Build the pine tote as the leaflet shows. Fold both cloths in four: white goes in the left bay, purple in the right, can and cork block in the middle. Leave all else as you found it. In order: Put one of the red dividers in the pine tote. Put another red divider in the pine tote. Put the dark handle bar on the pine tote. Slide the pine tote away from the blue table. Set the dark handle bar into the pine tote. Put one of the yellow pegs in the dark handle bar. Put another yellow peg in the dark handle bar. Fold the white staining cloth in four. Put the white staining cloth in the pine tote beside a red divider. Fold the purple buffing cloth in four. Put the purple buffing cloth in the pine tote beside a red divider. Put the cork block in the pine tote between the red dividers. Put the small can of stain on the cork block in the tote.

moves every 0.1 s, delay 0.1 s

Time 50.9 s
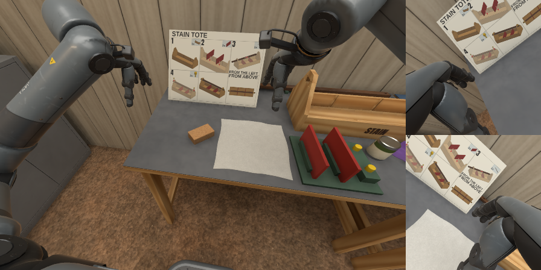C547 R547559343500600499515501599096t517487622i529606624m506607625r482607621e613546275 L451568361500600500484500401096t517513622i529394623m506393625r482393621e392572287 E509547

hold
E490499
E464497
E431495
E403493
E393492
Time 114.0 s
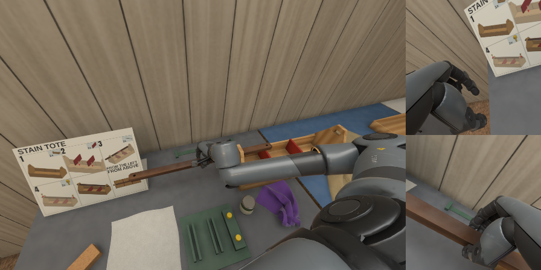C545 R498637352482598504475492596021t517527623i525565625m506565625r486542556e600574305 L357626270500600500566500425021t517479624i526428625m506456575r487460567e401586165 E475544

R499500499e500532482
Re498534480
R500500499e495536477
Re492538475
R500500499500500499500e488538474
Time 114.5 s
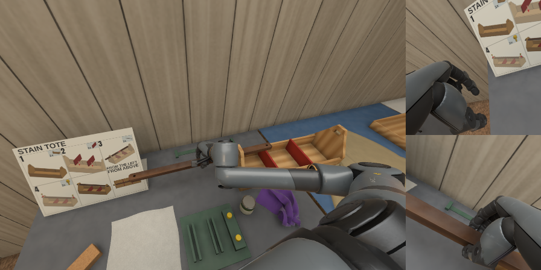C545 R498637352482598504475491596021t517527623i525565625m506565624r486542556e599593293 L357626270500600500566500425021t517479624i526428625m506456575r487460567e401586165 E475544

Re485537473
R500500499499500500500e485531476
Re491517486
hold
R500499500
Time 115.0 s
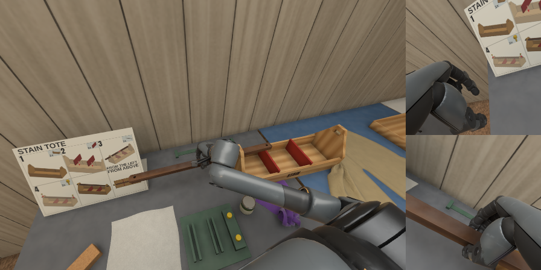C545 R498636352482598503475492597021t516527623i525565625m506565625r486542556e593605284 L358626270500600500566500425021t517479624i526428625m506456575r487460567e401586165 E475544

hold
hold
R517498505501501500500
R533498510
R537499511501501500500
R532500509502501499500
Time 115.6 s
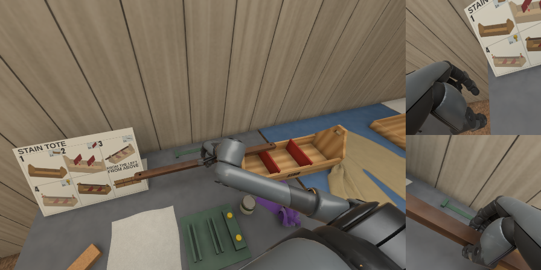C545 R507636355482598504476491597021t516527623i525565625m506565625r486542556e600601280 L358626270500600500566500425021t517479624i526428625m506456575r487460567e401586165 E475544

R525501507502501497500
R521501506501501496500
R519501505501500495500
R519501505501500495500e509489499
R512501502e506492500
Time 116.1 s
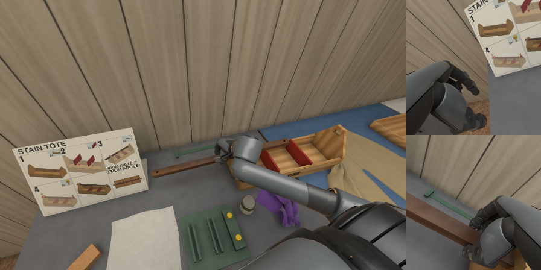C545 R520637359488599507476490597021t516527623i525564625m506565625r486542556e606595277 L358626270500600500566500425021t517479624i526428625m506456575r487460567e401586165 E475544

hold
R500499500
hold
R500500500t504529490i499485495m500486494
Rt501510498i500495499m500495499
